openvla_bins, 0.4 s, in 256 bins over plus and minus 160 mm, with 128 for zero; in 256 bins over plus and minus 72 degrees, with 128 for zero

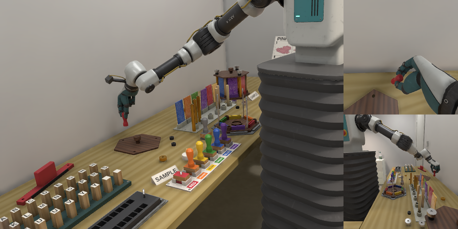R -202 -1 1494, -2 96 26, -42 -25 87, 15, tips 15 29 124, 24 59 125, 6 59 125, -10 43 56, -22 42 51. Base. Camera 546, -10 -94 -32

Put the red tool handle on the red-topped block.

119 138 85 123 78 111 1 128 132 126 128 126 127 128 125 126 128 128 128 128 128 128 128 128 128
